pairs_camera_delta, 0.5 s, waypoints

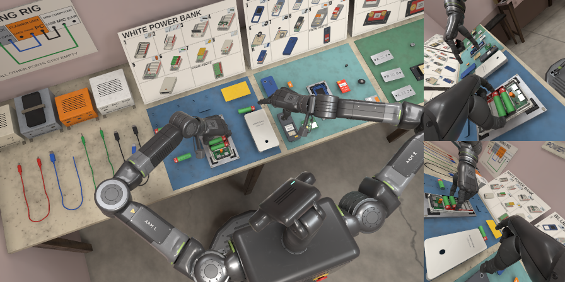R 213 -110 1286, -21 20 96, -84 -54 -7, 60, tips 15 -4 125, 15 98 126, 6 44 74, -10 40 66, -21 39 60. L 20 -7 1315, 2 33 94, -94 32 -9, 42, tips 15 -7 124, 14 -84 125, 6 -45 63, -10 -43 55, -22 -42 50. Base. Camera 1279, -1 -33 -94

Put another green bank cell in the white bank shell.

R: position x=+0 y=+0 z=+0 rotation rx=+0.1 ry=+0.0 rz=+0.0 grip=-1 thumb thumb_x=-1 thumb_y=-1 thumb_z=-1 index index_x=+0 index_y=+0 index_z=-1 middle middle_x=+0 middle_y=+0 middle_z=+0 ring ring_x=+0 ring_y=+0 ring_z=+0 little little_x=+0 little_y=+0 little_z=+1 | L: position x=-4 y=-3 z=-13 grip=+17 thumb thumb_x=+0 thumb_y=+13 thumb_z=+0 index index_x=+0 index_y=-14 index_z=+0 middle middle_x=+0 middle_y=+1 middle_z=+7 ring ring_x=+0 ring_y=+2 ring_z=+4 little little_x=+0 little_y=+1 little_z=+3 | base forward=+0 left=+0 turn_left=+0.0
